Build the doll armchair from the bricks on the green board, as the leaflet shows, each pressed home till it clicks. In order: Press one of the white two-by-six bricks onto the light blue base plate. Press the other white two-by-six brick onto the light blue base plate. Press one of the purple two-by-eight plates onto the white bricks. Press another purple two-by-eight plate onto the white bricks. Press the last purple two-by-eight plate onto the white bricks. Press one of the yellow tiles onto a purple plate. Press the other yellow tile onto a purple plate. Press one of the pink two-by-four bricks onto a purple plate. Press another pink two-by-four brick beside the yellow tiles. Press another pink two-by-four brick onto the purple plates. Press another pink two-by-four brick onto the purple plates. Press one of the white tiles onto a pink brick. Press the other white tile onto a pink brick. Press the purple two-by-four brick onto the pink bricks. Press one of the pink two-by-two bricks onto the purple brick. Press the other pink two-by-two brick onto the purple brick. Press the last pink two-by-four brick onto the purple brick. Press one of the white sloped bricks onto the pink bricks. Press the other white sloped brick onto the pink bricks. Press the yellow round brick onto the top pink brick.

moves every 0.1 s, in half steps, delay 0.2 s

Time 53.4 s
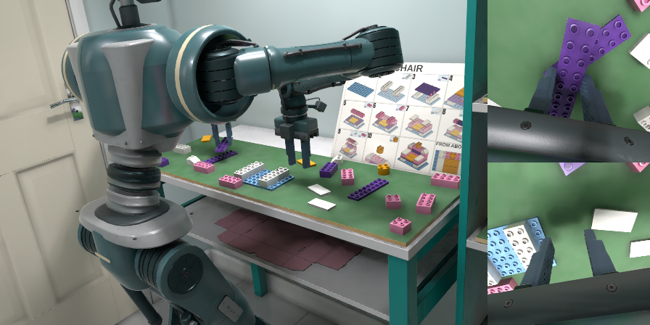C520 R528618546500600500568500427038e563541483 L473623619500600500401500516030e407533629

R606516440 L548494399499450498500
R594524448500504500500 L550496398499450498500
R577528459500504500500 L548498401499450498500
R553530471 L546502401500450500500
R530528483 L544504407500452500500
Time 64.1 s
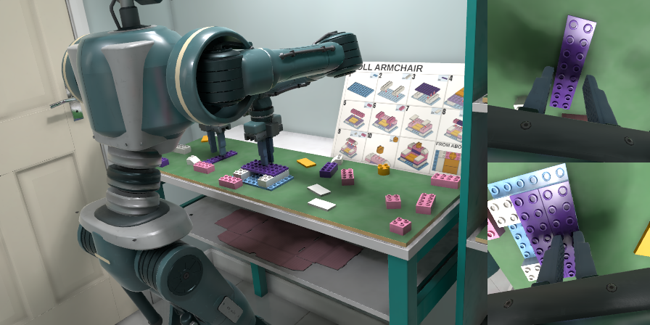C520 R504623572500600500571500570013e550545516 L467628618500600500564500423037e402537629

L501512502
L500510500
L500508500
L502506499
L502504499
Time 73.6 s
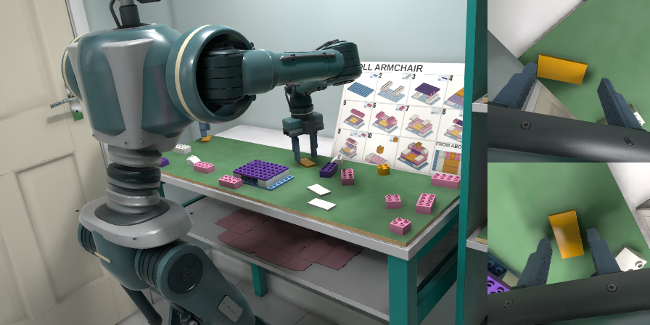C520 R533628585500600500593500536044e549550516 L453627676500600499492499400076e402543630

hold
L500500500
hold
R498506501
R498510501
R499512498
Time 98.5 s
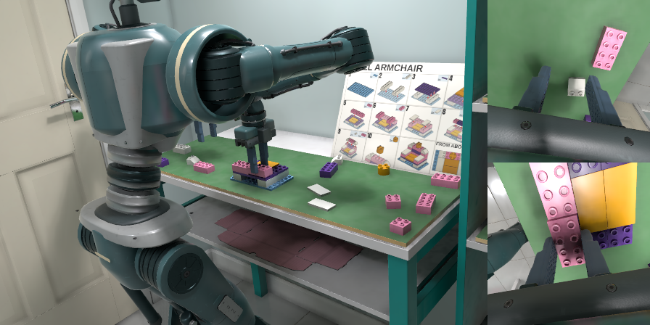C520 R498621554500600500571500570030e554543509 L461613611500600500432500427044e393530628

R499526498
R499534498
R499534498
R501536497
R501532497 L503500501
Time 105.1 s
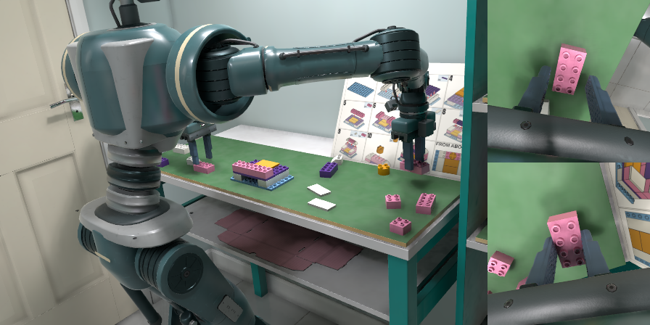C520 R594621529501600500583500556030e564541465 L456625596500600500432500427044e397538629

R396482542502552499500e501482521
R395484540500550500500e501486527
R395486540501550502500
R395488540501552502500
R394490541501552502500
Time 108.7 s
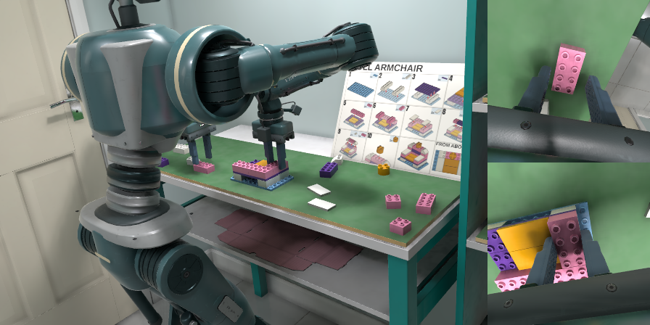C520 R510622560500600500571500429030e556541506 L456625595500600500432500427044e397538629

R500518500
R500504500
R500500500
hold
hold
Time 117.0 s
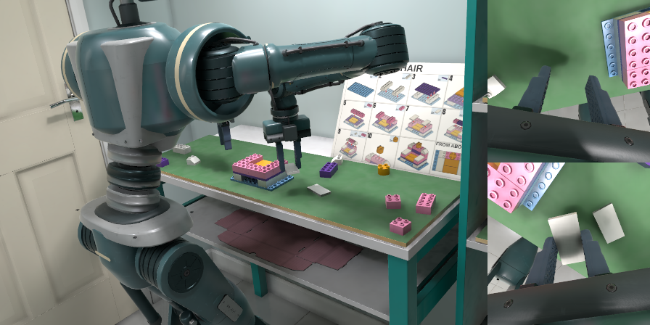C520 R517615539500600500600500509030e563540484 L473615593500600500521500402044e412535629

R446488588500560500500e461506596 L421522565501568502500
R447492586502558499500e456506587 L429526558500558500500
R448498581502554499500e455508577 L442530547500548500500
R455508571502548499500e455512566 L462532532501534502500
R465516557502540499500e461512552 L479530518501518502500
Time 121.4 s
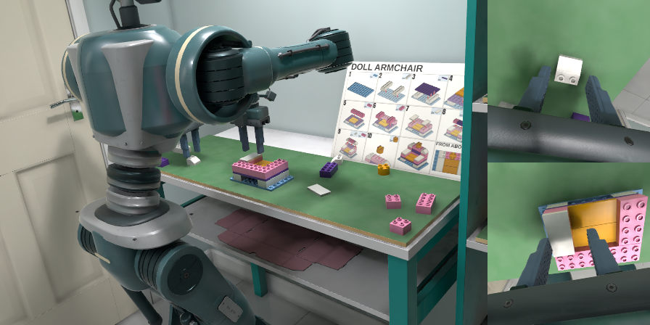C520 R496613573500600500577500436044e547543520 L446625616500600500445500416044e378539625

R572508427498438501500
R571514425500438500500
R573518424500438500500
R570526427498440501500e524496405
R569534430498442501500
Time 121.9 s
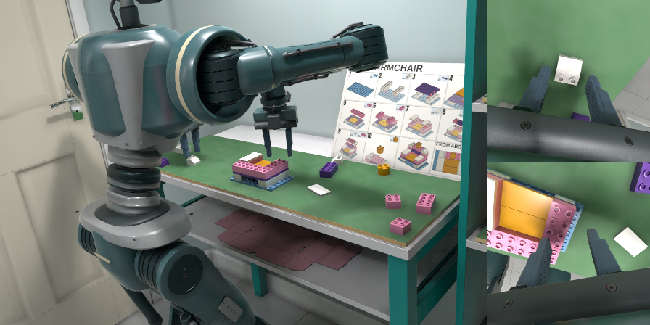C520 R513613556500600500598500479044e560541496 L446625616500600500445500416044e378539625

R559538439500448500500
R548544450499456498500
R534542465499470498500
R518538479500484500500 L500500500
R509526490500492500500
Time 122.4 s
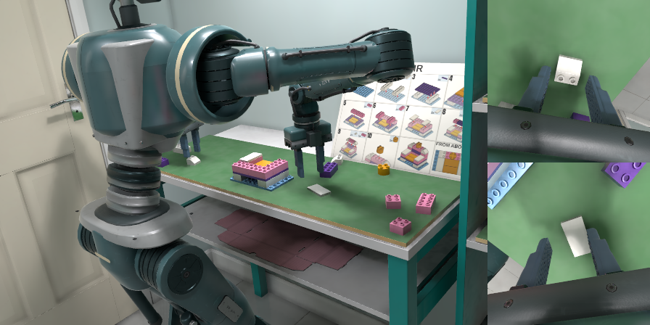C520 R531621538500600501595500531044e564543474 L446625616500600500445500416044e378539625

R503512497
hold
hold
hold
R501506502
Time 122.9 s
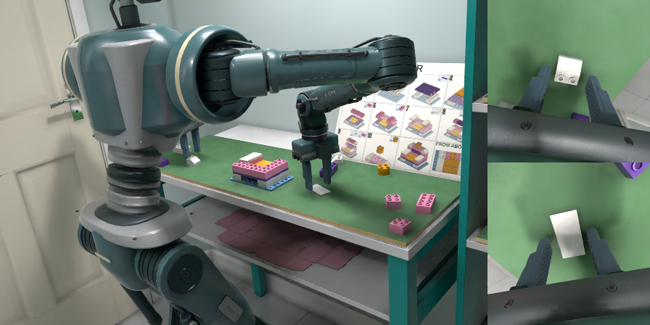C520 R535628534500600500591500542044e564545471 L446625615500600500445500416044e378539625

R501510502
R500512500
R500512500
R498510501
R498508501500500500460
R500504500500500500460
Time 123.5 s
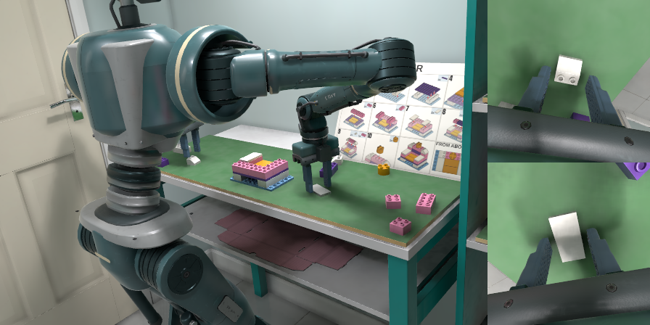C520 R535631534500600500591500542044e564546471 L446625615500600500445500416044e378539625

R502502499500500500460
R500500500500502500464
R500500500
hold
R500496500
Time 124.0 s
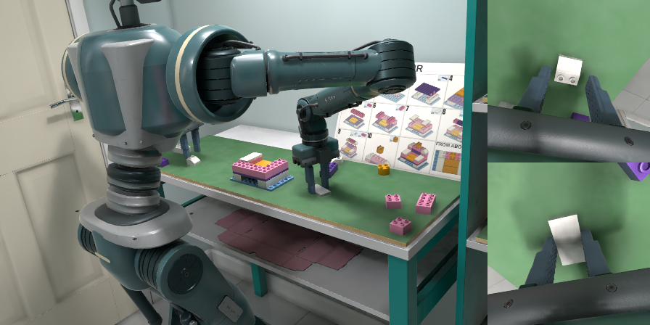C520 R535632534500600500591500542031e564547472 L446625615500600500445500416044e378539625

R496478506500506500500
R488456515500518500500e500480513
R471444531500540500500e500476532
R456444545500560500500e499478551
R449452554500572500500
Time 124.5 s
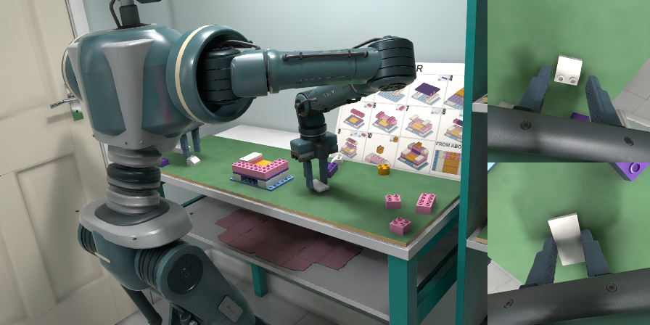C520 R533627536500600500593500536030e564545473 L446625615500600500445500416044e378539625

R446460557500578500500
R446468559500580500500
R446476557500578500500
R450488551500570500500
R459500542500560500500
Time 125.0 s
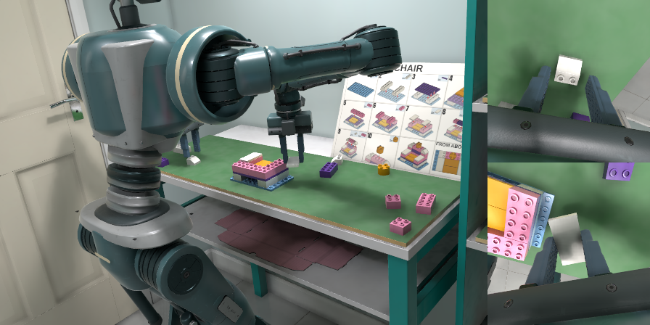C520 R520615550500600500596500471030e562542490 L446625615500600500445500416044e378539625

R472512529500542500500e483506542
R483518519502526499500
R493514509503512501500
hold
R500500500500500500500
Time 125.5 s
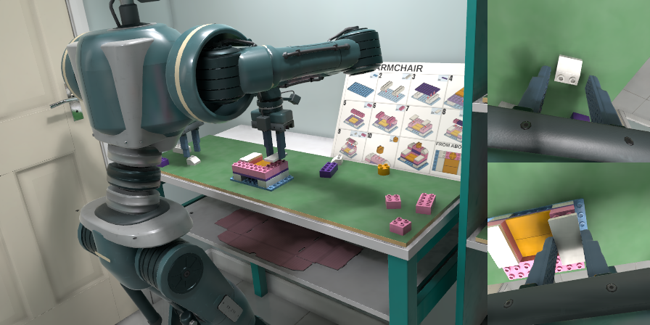C520 R510615559500600499573499431030e557543503 L446625616500600500445500416044e378539625

R500500500
hold
R501504497
R501508496
R499510498
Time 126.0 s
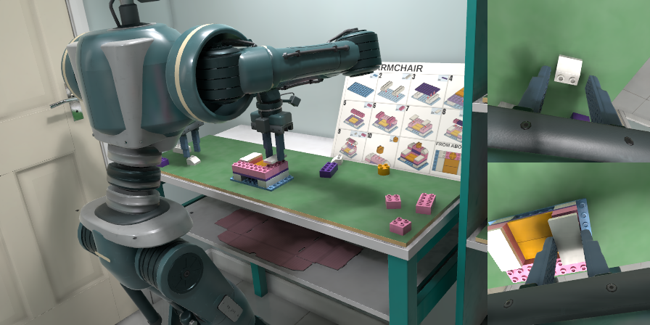C520 R510616560500600500571500429030e557544504 L446625616500600500445500416044e378539625

R500508500
R500508500
R500510500
R500516500
R500526500
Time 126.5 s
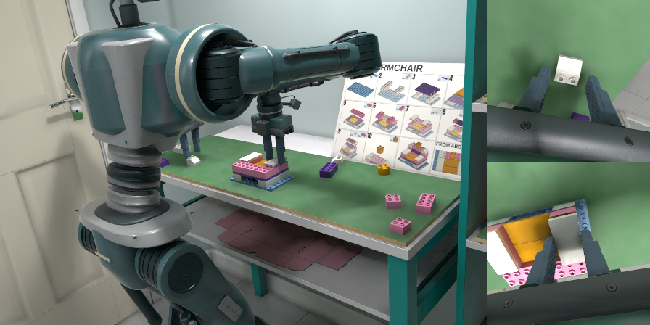C520 R510618559500600500571500429030e557545503 L446625616500600500445500416044e378539625

R499534498
R499534498
R499534498
R499530498
R499516498
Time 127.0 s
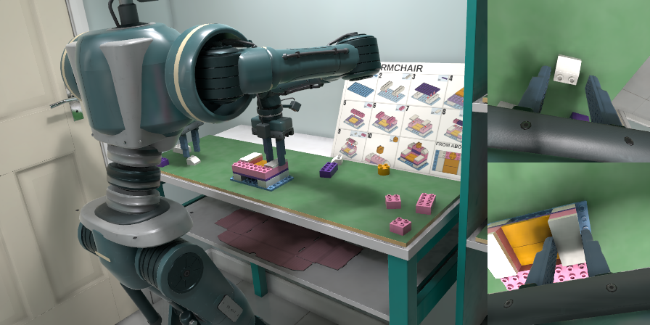C520 R510620559501600501571500429031e557546504 L446625615500600500445500416044e378539625

R499502498
R499498498
hold
hold
hold
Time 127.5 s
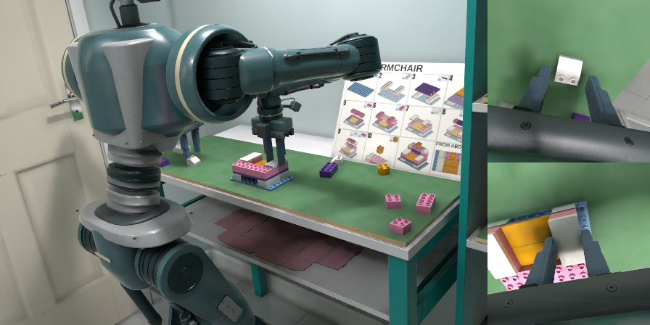C520 R510619559500600500571500429030e557546503 L446625616500600500445500416044e378539625

R501498502500500500510
R500500500500500500507
R500500500
hold
R500498500
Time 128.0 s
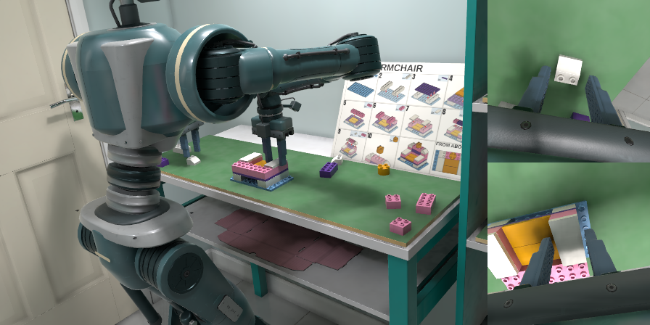C520 R510619559500600500571500429037e557546503 L446625616500600500445500416044e378539625

R503484501
R509470501500498500507
R526470502500494500500
R550478504500488500500
R576492506500482500500
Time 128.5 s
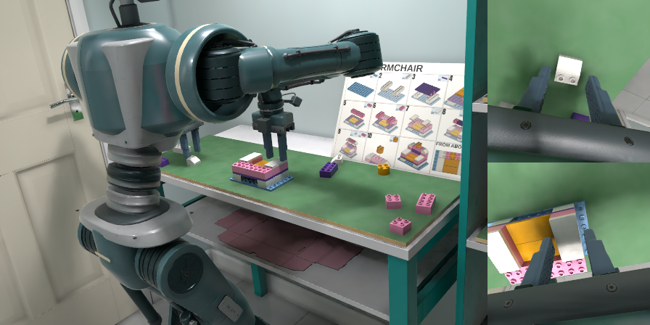C520 R511616559500600500571500429037e557544503 L446625616500600500445500416044e378539625

R596504507500480500500
R602516507500478500500
R597526507500478500500
R580534504499482498500
R561536504499486498500
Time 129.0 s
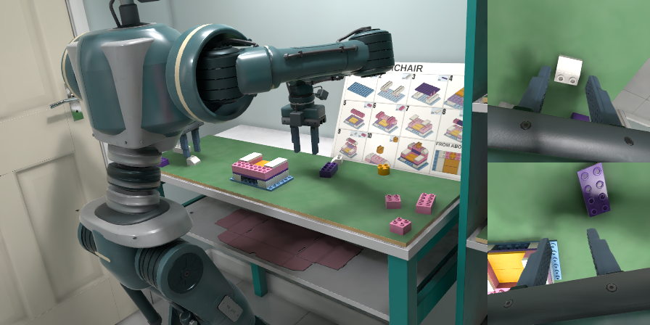C520 R534615561500600500582501443044e561543494 L446625615500600500445500416044e378539625

R539534503
R520530502500496500500
R506516500
hold
hold
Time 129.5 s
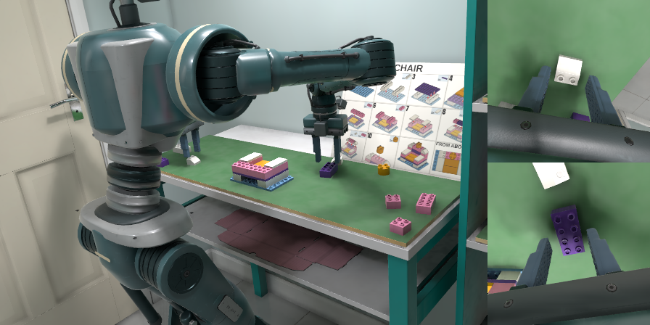C520 R546624562500600500587500451044e561547492 L446625615500600500445500416044e378539625

hold
R500506500
R500512500
R498524501
R498528501
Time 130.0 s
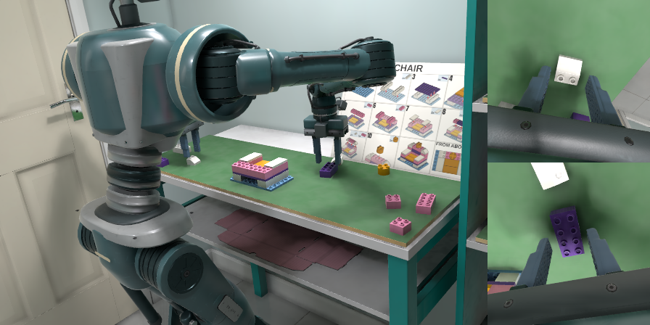C520 R546624562500600500587500451044e561548492 L446625616500600500445500416044e378539625

R500522500
R500512500500500500460
R500504500500500500460
R500500500500500500460
R500500500
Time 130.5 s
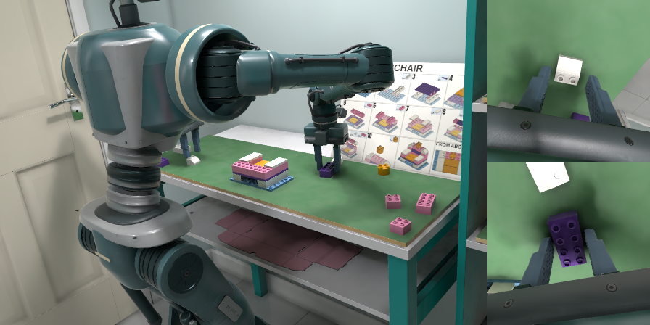C520 R546630562500600500587500451035e560551493 L446625615500600500445500416044e378539625

R498496501e501492502
R494476500502496499500e503480501
R481454500502488499500
R457438498500470500500
R431434496498450501500
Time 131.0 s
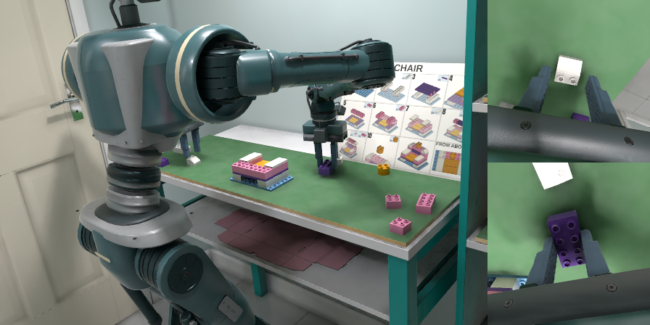C520 R545628562500600500588500452030e560549493 L446625616500600500445500416044e378539625

R412440496498438501500
R402450498498432501500
R398462497498430501500
R397470495501428502500
R397480495501428502500
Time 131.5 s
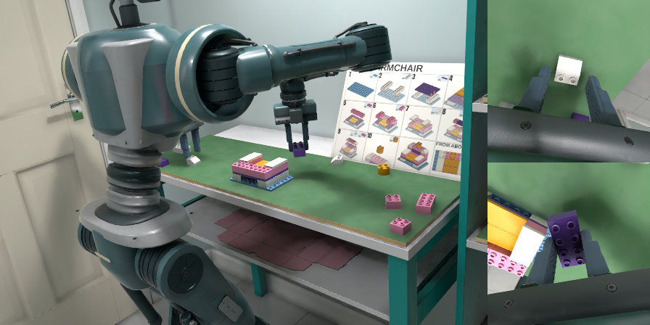C520 R523611561501600500600499504030e560541496 L446625615500600500445500416044e378539625

R399492495499430503500
R412508496498440501500e471500557
R429520497500450500500
R454530497501468502500
R476534498501484502500
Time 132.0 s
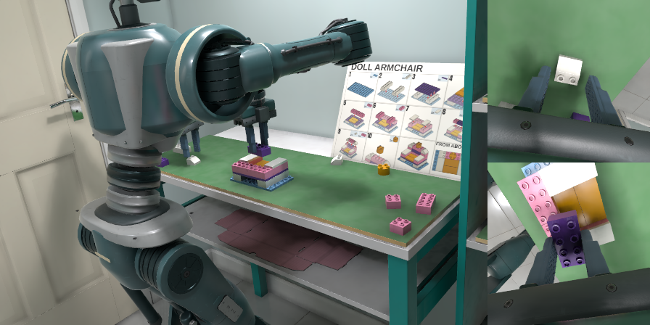C520 R498609560501600500579500562030e554539510 L446625616500600500445500416044e378539625

R492520501
R498506501500498500500
R500500500
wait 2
R499504498
R499508496
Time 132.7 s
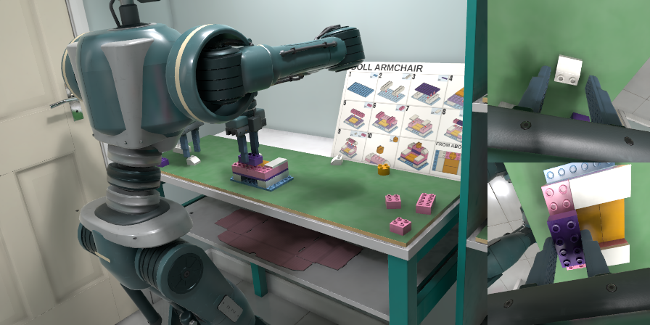C520 R493614559500600500571500571030e551542515 L446625615500600500445500416044e378539625

R501508496
R501508497
R500508500
R499510503
R500516500
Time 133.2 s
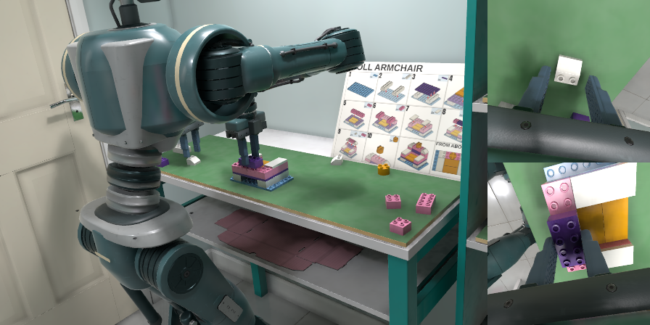C520 R493616559500600500571500571030e551543514 L446625615500600500445500416044e378539625

R500524500
R500532500
R500536500
hold
R500532500
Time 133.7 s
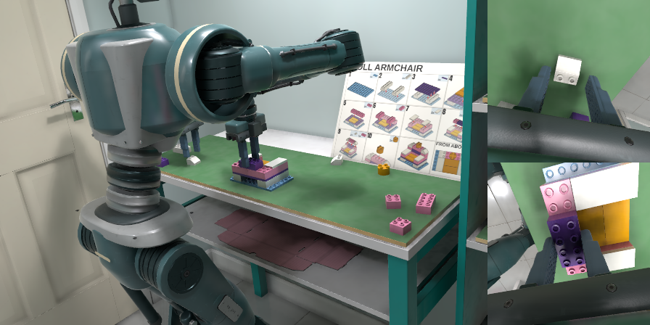C520 R493617559500600500571499571030e551544515 L446625615500600500445500416044e378539625

R500516500
R500502500
R500500500
hold
hold
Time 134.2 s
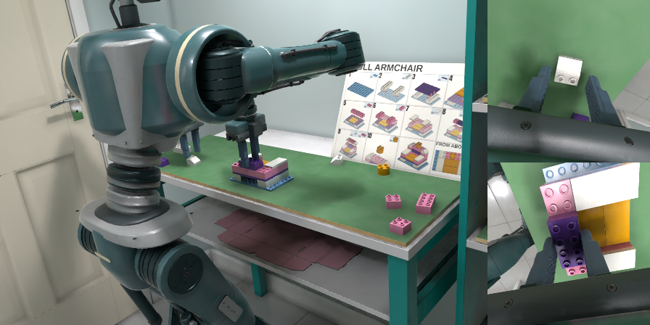C520 R493618559500600500571500571030e551545515 L446626616500600500445500416044e378539625

hold
R500498500500500500510
R500500500500500500507
R500500500
hold
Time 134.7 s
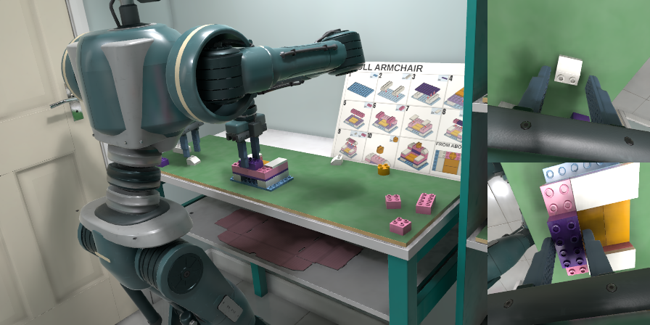C520 R493618559500600500571500571038e551544515 L446625616500600500445500416044e378539625

R500496500
R500480500
R503464497500500500507
R517464481
R535476460500502500500
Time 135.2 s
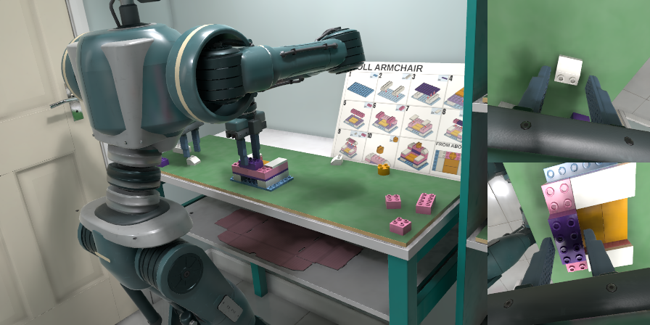C520 R493615559500600500571500571039e551543514 L446625616500600500445500416044e378539625

R556486436
R572494420498502501500e544484396
R579498409498504501500e540488376
R583502404e530492361
R583504404500502500500
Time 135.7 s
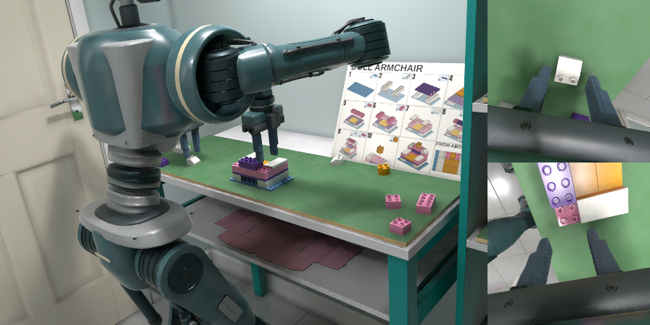C520 R504610546500600500572500570044e559539498 L446625615500600500445500416044e378539625

R583506404500504500500
R584508406
R585510403497502499500
R585512403497502499500
R583514404497504499500
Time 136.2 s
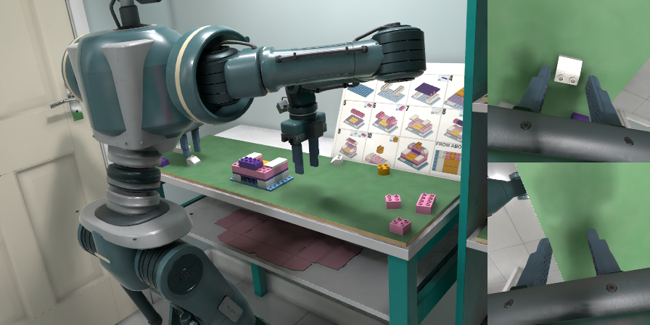C520 R529611518500600501574500567044e562539456 L446625615500600500445500416044e378539625

R583518404
R586520405497502499500
R584522406500504500500
R581524409500504500500
R570526421
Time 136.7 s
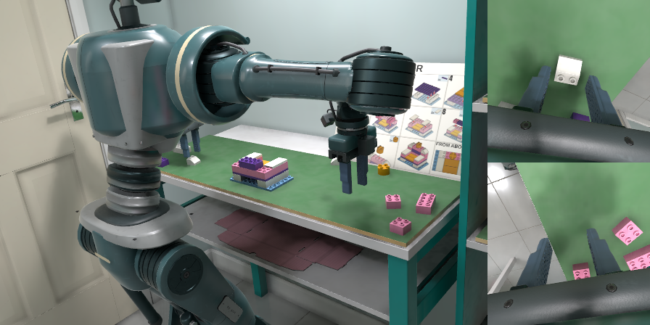C520 R552615492500600500576500565044e546542421 L446625615500600500445500416044e378539625

R556528436497502499500
R538528457e485506488
R522526473
R513516487
hold
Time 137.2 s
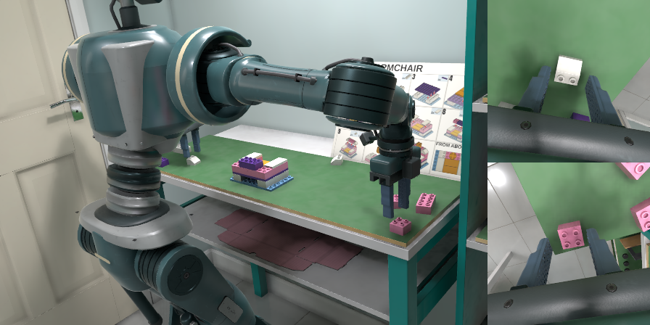C520 R567623475499600500577500564044e535543411 L446626615500600500445500416044e378540625

hold
hold
R501506502
R501514502
R500524500
R500528500
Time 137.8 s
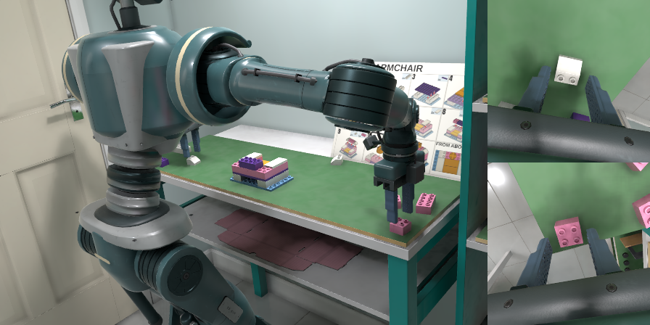C520 R568625474500600500577500564044e536544411 L446625616500600500445500416044e378540625

R500522500
R500512500500500500460
R500504500500500500460
R500500500500500500460
R500500500500500500467
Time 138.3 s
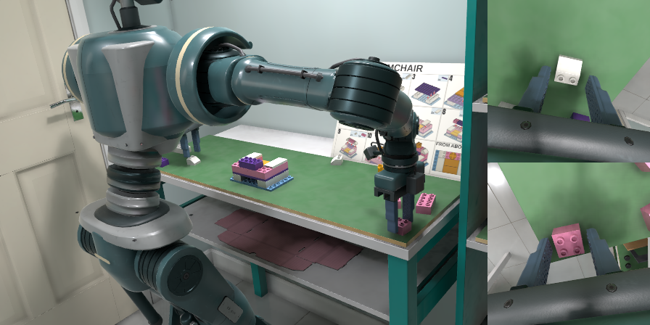C520 R568630474500600500577500564042e538544413 L446625616500600500445500416044e378540625

hold
hold
R498498501
R493484509
R485468518
R467464539
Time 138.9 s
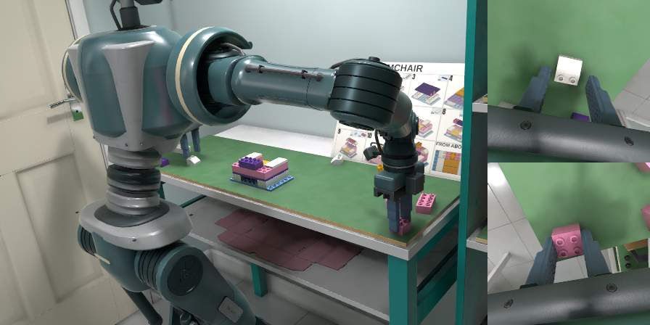C520 R568630474500600500577500564030e538544413 L446625615500600500445500416044e378540625

R451466559500498500500
R436468577500496500500
R427470584e547492549
R424474587501498502500e559488566
R423478590501496502500
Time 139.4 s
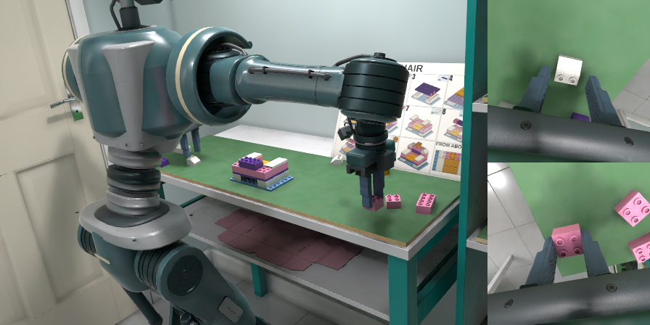C520 R558621487500600500576500565030e541543417 L446625615500600500445500416044e378540625

R423480590
R421482589502498499500
R422482588502496499500
R423484590
R423486590501498502500
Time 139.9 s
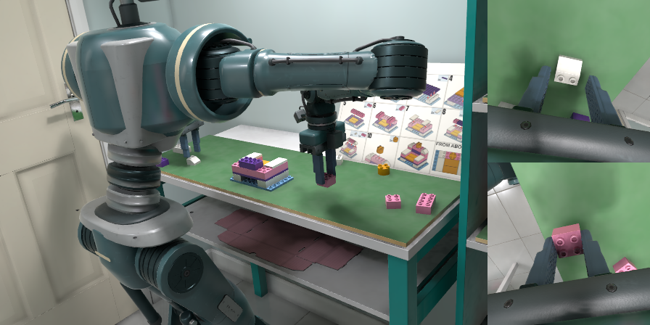C520 R536615510500600500575500567030e558542441 L446625615500600500445500416044e378539625

R421488591501496502500
R422488588
R426488585
R434492573500498500500
R447494561502496499500
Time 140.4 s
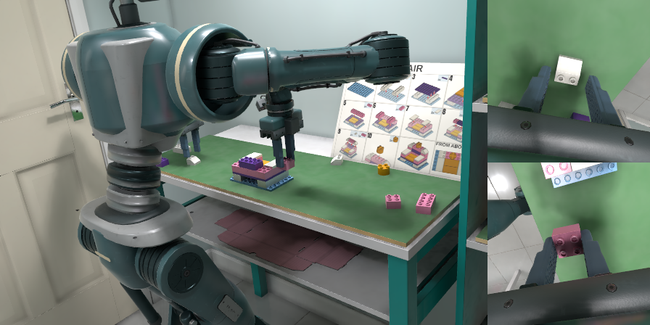C520 R513611537500600500572500569030e563544478 L446625616500600500445500416044e378539625

R463498545
R474500530
R486500515
R496500506
hold
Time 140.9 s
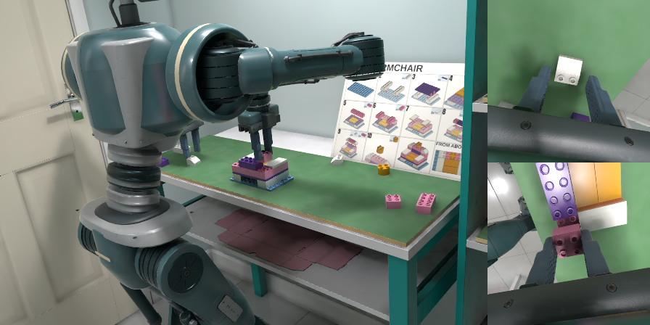C520 R502610550500600500571500570030e558546500 L446625616500600500445500416044e378539625

hold
R502506499
R501512497500498500500
R499518498
R498520501
R497518503
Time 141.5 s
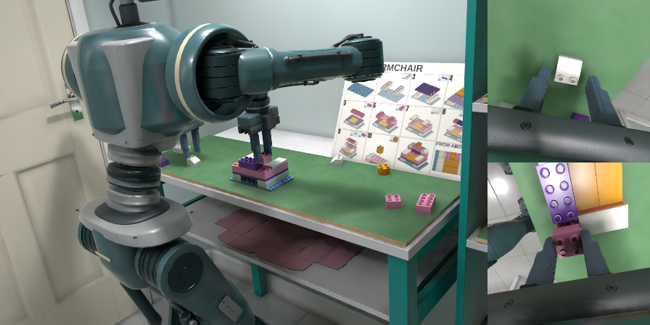C520 R502612550500600500571500571030e558547501 L446625616500600500445500416044e378539625

R497514503
R499510503
R500508500
R501506502
hold
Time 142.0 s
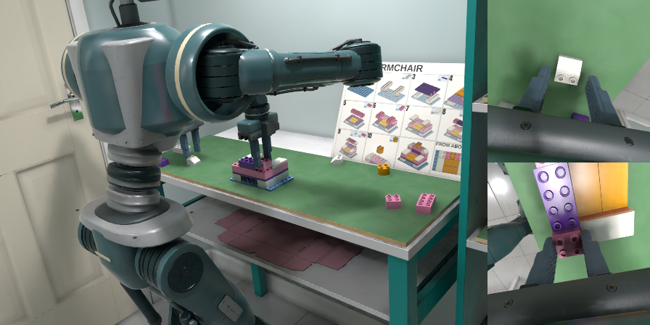C520 R501616550500600500571500571030e557549502 L446625616500600500445500416044e378539625

R503504501
R500506500
R502512499
R500516500
R500520500
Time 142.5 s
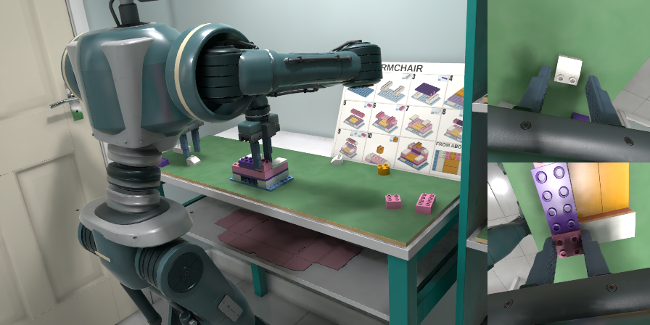C520 R501617551500600500571500571030e557550502 L446625615500600500445500416044e378539625

R500520500
hold
R502518499
R500510500
R500504500
R500502500
